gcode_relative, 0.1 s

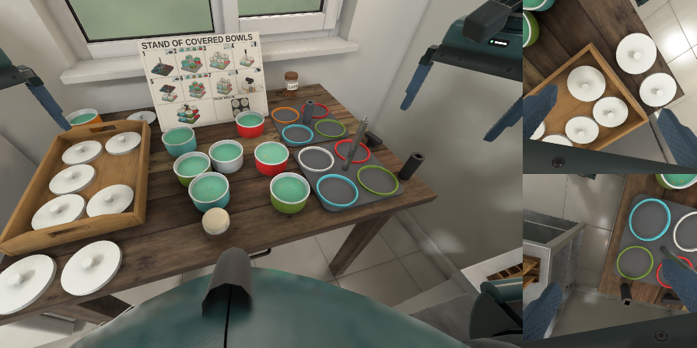R 370 -333 304, -1 0 -100, 79 61 -1, 110. L 391 318 293, -1 0 -100, -78 63 1, 110. Base. Camera 109 -8 491, 67 -7 -74, -11 -99 0

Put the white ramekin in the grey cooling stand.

M100 (base) 19.3 -3.1 -1.4
